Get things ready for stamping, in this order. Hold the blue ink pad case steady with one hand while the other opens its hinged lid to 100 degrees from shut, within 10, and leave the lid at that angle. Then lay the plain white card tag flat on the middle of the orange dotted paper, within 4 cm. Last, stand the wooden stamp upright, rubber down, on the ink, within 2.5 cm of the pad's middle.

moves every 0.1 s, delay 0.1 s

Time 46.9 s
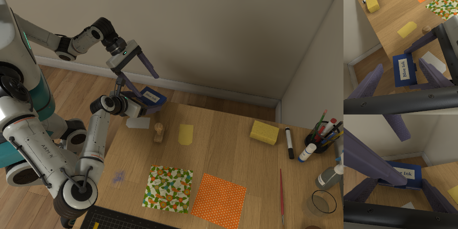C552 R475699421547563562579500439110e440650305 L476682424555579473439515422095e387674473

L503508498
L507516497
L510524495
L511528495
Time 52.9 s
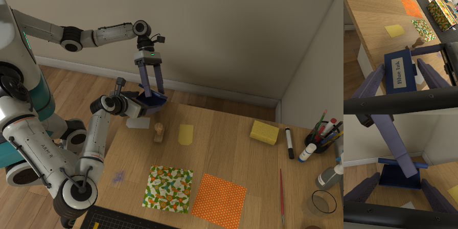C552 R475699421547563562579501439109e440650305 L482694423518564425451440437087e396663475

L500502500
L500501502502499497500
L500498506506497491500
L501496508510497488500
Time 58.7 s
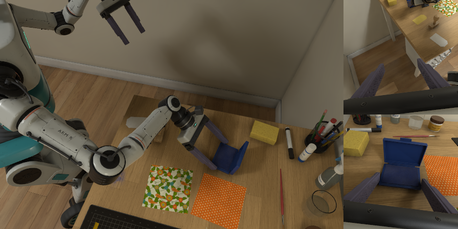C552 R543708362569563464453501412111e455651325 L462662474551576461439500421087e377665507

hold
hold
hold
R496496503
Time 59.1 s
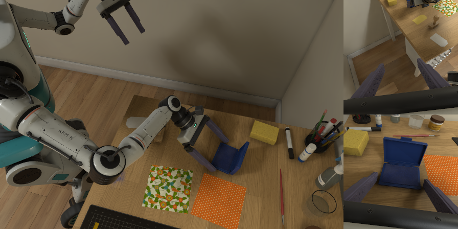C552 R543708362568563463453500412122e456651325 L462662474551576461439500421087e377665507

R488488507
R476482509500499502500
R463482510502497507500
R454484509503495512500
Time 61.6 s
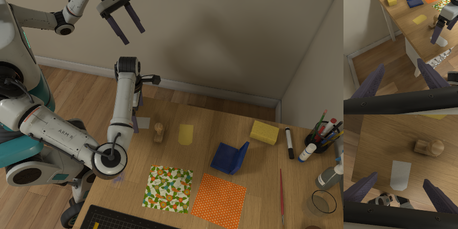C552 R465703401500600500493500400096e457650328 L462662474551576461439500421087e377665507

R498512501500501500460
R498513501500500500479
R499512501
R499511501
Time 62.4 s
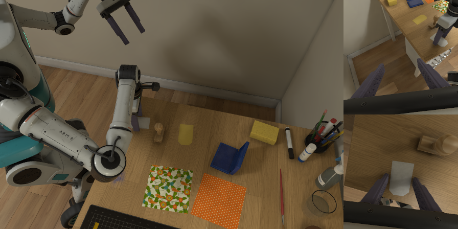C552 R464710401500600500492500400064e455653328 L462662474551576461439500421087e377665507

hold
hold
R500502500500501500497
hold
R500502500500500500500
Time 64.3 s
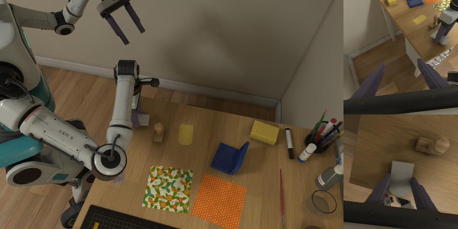C552 R464705401500600500492500400054e456652328 L462662474551576461439500421087e377665507

hold
R496500490
R491500478
R487500466500501500500
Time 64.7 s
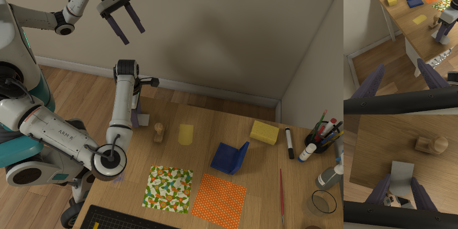C552 R462705397500600500492500400054e455650323 L462662474551576461439500421087e377665507

R485500458
R489500454500501501500
R496500453500502501500
R508500455500503500500
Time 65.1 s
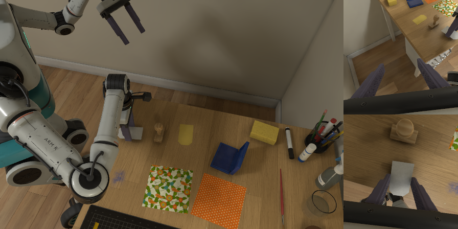C552 R458705380500600500490500400054e444638303 L462662474551576461439500421087e377665507

R519500457
R527501460500502500500
R532501463499503500500
R535500466499503500500
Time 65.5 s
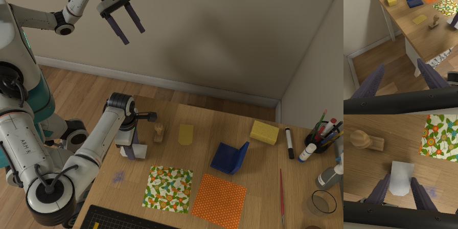C552 R466705362501600500487500401054e436623294 L462662474551576461439500421087e377665507

R536500468500503500500
R538500470500503499500
R540500472499503499500
R542500476
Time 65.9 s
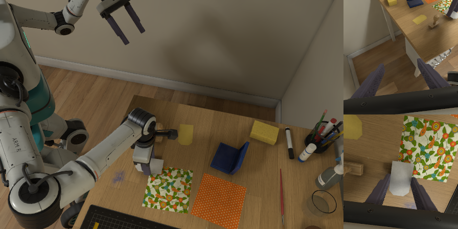C552 R482705348500600500482500402054e435621293 L462662474551576461439500421087e377665507

R543501478500502499500
R544501481500503499500
R546500484499503499500
R547501485499502499500
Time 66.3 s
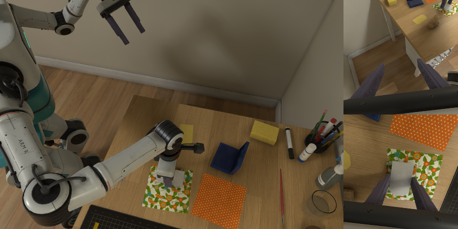C552 R501705339500600501478501402054e440630298 L462662474551576461439500421087e377665507

R547501486499502499500
R547500486499503499500e524515529
R546500486e526510533
R540501484499502498500
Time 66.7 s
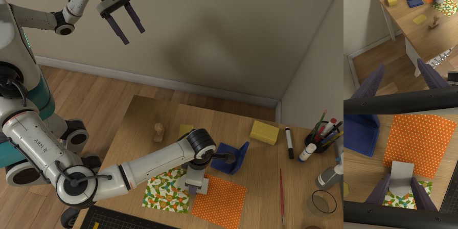C552 R522705332500600501475501403054e451637311 L462662474551577461439500421087e377665507

R533503483499502499500
R527502482498502499500
R521503483
R513506487499501498500
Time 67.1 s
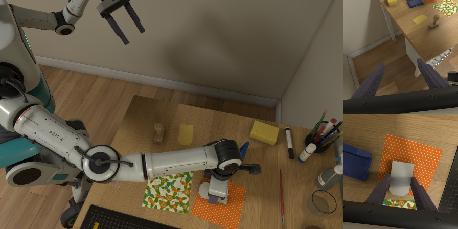C552 R535706324500600500472500404054e460637324 L462662474551577461439500421087e377665507

R507508492
R504507497
R503505500
hold
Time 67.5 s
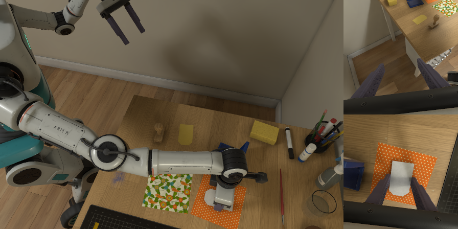C552 R537709322501600500472501404054e461637327 L462662474551576461439500421087e377665507

hold
R500500500
hold
R500500500500500500516
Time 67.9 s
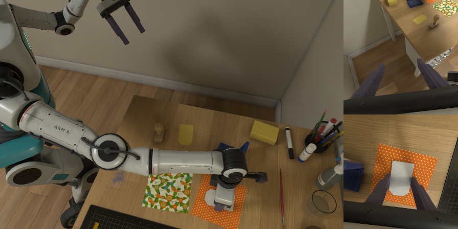C552 R537710322502600500472500404054e461637327 L462662474551576461439500421087e377665507

hold
hold
hold
R500498500
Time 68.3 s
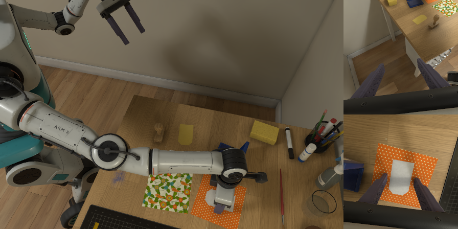C552 R537710322502600500472500404070e461637327 L462662474551576461439500421087e377665507

R500491500
R499483501
R495478506499500498500
R490476511499500496500
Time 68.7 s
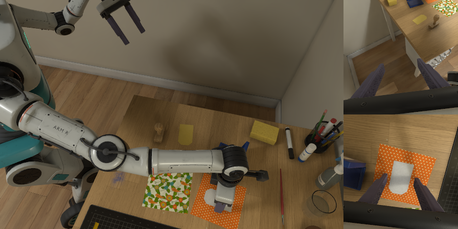C552 R537705322502600500472500404070e459636322 L462662474551576461439500421087e377665507

R486476515499500495500
R482477521499500494500
R478479527498500493500
R473480531498500491500
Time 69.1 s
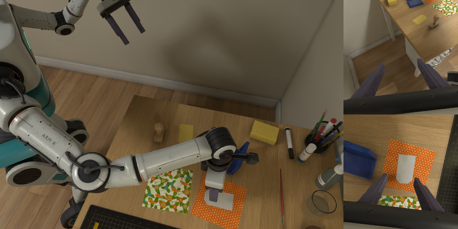C552 R530694330512599496472500404070e450634308 L462662474551576461439500421087e377665507

R470480534498500490500
R468483536498500490500
R468487538498500489500
R468490538497500489500
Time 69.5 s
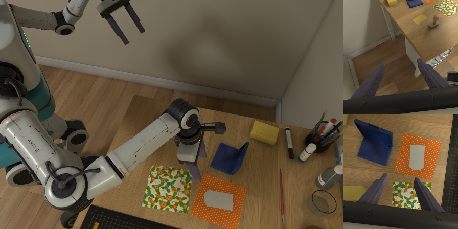C552 R516686347530595491472500404070e443629300 L462662474551576461439500421087e377665507

R467491538497500489500
R467492539497500489500
R467494539497500489500
R468498538497500489500
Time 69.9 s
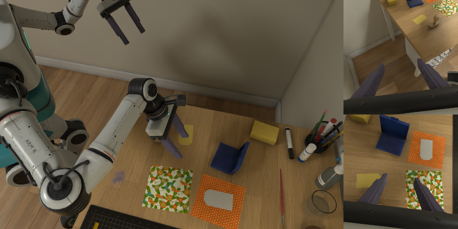C552 R503682361545589487472500404070e445632302 L462662474551577461439500421087e377665507

R468503537497500490500
R471506534497500491500
R475507530497500491500e519520535
R477508527498500492500e520504534
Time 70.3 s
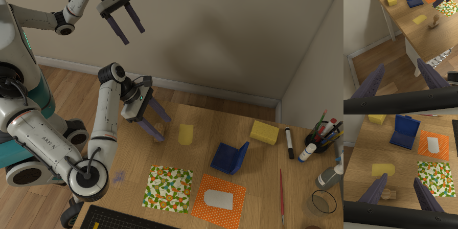C552 R490683377558580483471500404070e453643316 L462662474551577461439500421087e377665507

R480506523498500493500e523486531
R485505517498500495500e522475528
R492503508499500498500e513479516
R497502502
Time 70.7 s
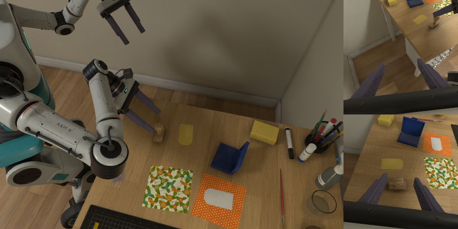C552 R483686385566573481471500404070e462636327 L462662474551577461439500421087e377665507

hold
hold
hold
hold
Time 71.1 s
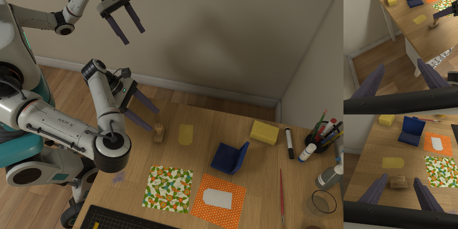C552 R482686386565573481472500404070e462635327 L462662474551576461439500421087e377665507

hold
hold
hold
hold
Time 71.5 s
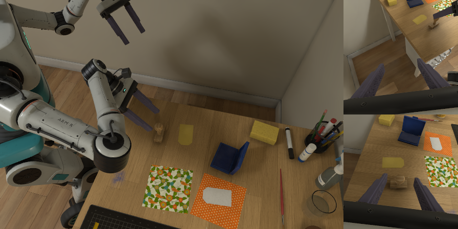C552 R482686386565573481472500404070e462635327 L462662474551576461439500421087e377665507

hold
hold
hold
hold
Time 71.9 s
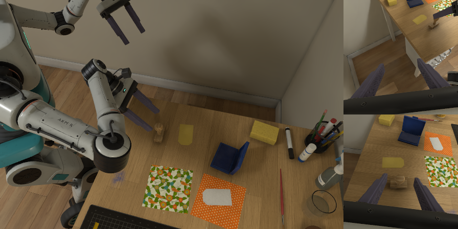C552 R482686386565573481472500404070e462635327 L462662474551576461439500421087e377665507

hold
hold
hold
hold
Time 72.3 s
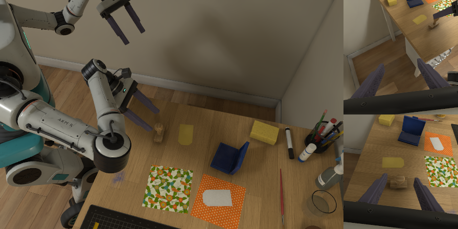C552 R482686386565573481472500404070e462635327 L462662474551576461439500421087e377665507

hold
hold
hold
R503505499500500500486
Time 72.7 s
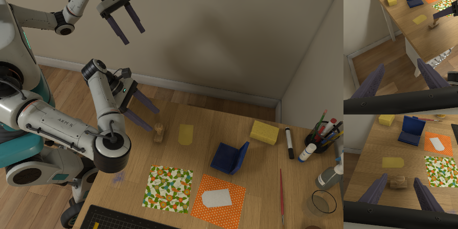C552 R482686386565573481472500404070e462635327 L462662474551576461439500421087e377665507

R506511499e499499498
R509518498e499497497
R511520498e499497496
R511519497
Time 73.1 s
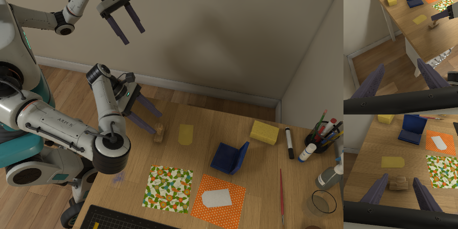C552 R486693385565573480471500404056e461635326 L462662474551576461439500421087e377665507

R510516497
R507511498
R505506499
R503503499
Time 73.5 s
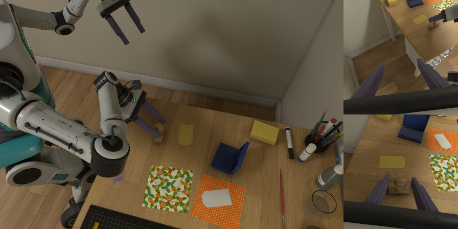C552 R489698384565573481471500404056e461636325 L462662474551576461439500421087e377665507

R501501499
hold
hold
R500500500500500500497
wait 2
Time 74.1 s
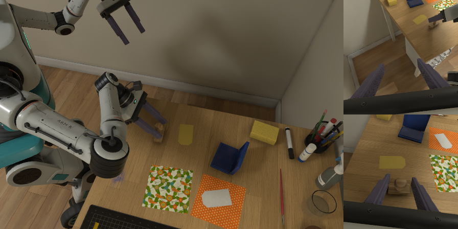C552 R490698384565573481472500404056e460636324 L462662474551576461439500421087e377665507

hold
R500500500500500500497
hold
R500500500500500500497
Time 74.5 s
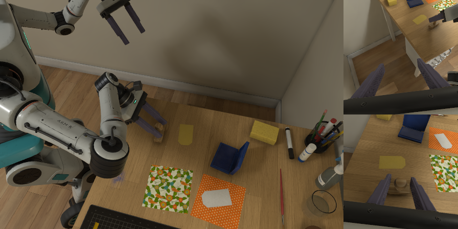C552 R490698384565573481472500404047e460636324 L462662474551576461439500421087e377665507

hold
R500500500500500500497
hold
R500500500500500500497
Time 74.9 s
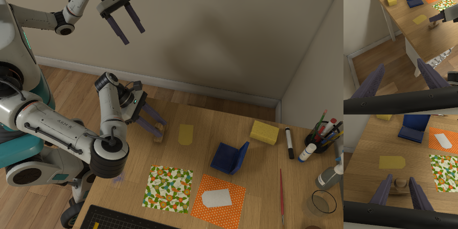C552 R490698384565573481472500404044e460636324 L462662474551576461439500421087e377665507

hold
R500500500500500500497
hold
R500500500500500500497
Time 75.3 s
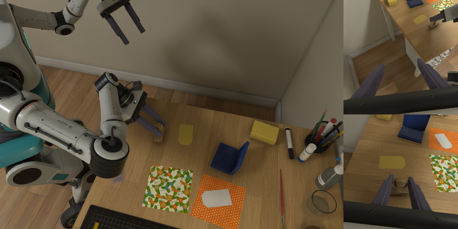C552 R490698384565573481472500404038e460636324 L462662474551576461439500421087e377665507

hold
R500500500500500500497
hold
R500500500500500500497
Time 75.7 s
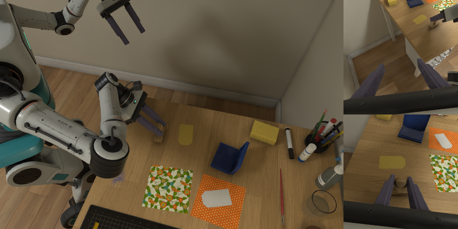C552 R490698384565573481472500404031e460636324 L462662474551576461439500421087e377665507

hold
R500500500500500500497
hold
R500500500500500500497
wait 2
R502493500
R507486498
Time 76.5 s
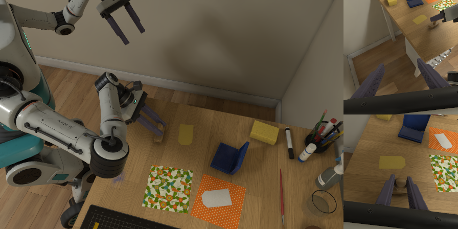C552 R490696384565573481472500404030e460635324 L462662474551576461439500421087e377665507

R522482491
R537482484
R545487481
R547492481
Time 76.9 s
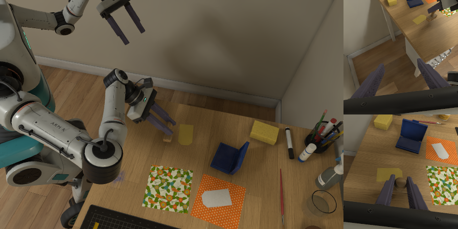C552 R504690378565574481471500404030e457630317 L462662474551576461439500421087e377665507

R548497481
R549499480500500499500
R548499480
R548500480e500494499
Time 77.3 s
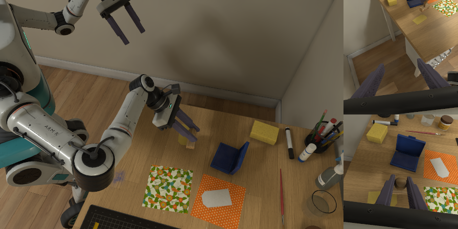C552 R525689369565573480471500404030e455628313 L462662474551576461439500421087e377665507

R548500481e502495502
R547500482
R540504484
R532508487
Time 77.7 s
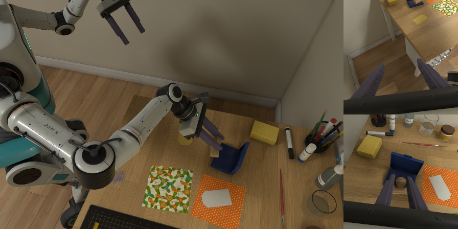C552 R545690361565574480471500404030e456627315 L462662474551577461439500421087e377665507

R519512493
R507514498
R501511500
R500506501
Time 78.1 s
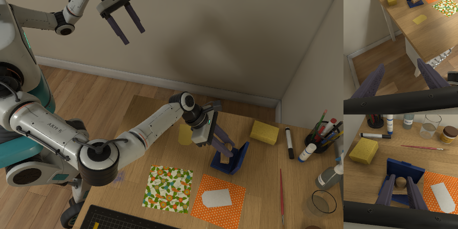C552 R550695359565573480471500404030e457629317 L462662474551576461439500421087e377665507

hold
hold
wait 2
R499501500500500500525
hold
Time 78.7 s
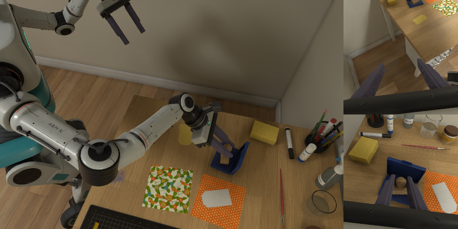C552 R550695359565573480471500404030e457629317 L462662474551576461439500421087e377665507

R500501500
hold
hold
hold
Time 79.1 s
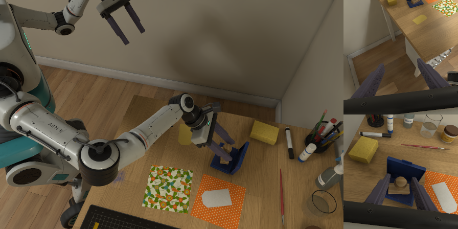C552 R550696359565573480471500404055e457629317 L462662474551576461439500421087e377665507

R497496501
R491490503
R484481504
R479472506
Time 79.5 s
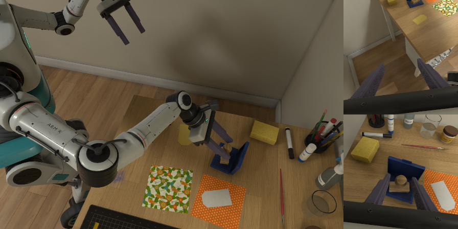C552 R546691360566573480471500404055e456628315 L462662474551576461439500421087e377665507

R476464507
R475458507
R479460506
R485470504
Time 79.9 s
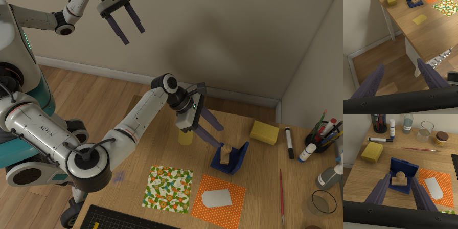C552 R535673363566573481472500404055e454624311 L462662474551576461439500421087e377665507

R491482503
R496492501
hold
hold
